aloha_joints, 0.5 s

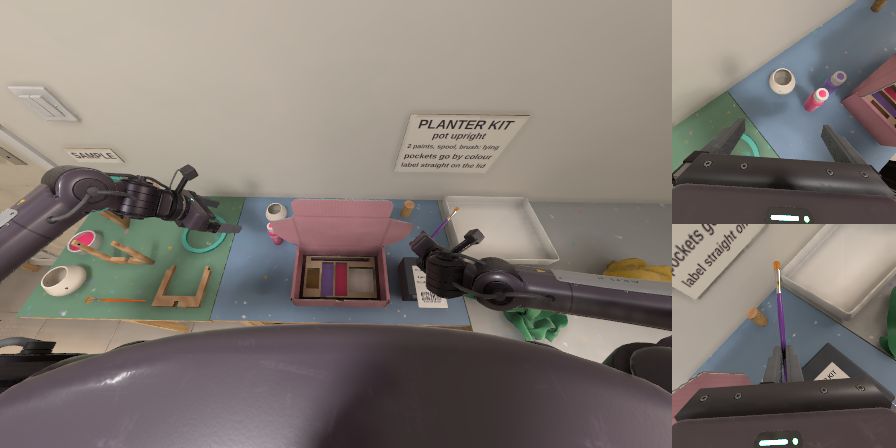R joints 61 75 -109 138 3 -75 132, 401 -252 136, 67 -24 -70, -59 -74 -32, 5. L joints 3 76 -10 111 -60 -2 63, 473 313 163, 37 -38 -85, -71 -70 0, 110. Torso joints 769. Base. Head 0 58. Camera 124 1 686, 53 0 -85, 0 -100 0
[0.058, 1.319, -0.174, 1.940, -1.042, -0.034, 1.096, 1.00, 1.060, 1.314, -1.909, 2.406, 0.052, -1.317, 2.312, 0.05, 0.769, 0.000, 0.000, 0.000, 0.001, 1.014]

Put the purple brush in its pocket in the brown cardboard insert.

[0.057, 1.319, -0.173, 1.940, -1.041, -0.034, 1.097, 1.00, 0.787, 0.924, -1.690, 2.361, 0.388, -1.802, 2.475, 0.00, 0.769, 0.000, 0.000, 0.000, 0.001, 1.014]
